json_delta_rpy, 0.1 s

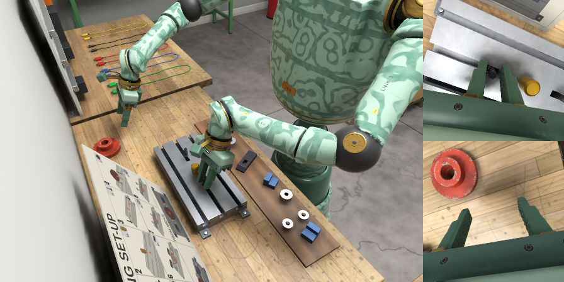R 607 -300 70, 39 -4 -92, -11 -99 0, 70. L 489 89 61, 36 7 -93, 17 -99 -1, 21. Base. Camera 694 546 688, -33 -65 -69, -88 48 -3

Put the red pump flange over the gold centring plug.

{"left": {"position": {"x": 0.2, "y": -0.3, "z": 4.3}}}
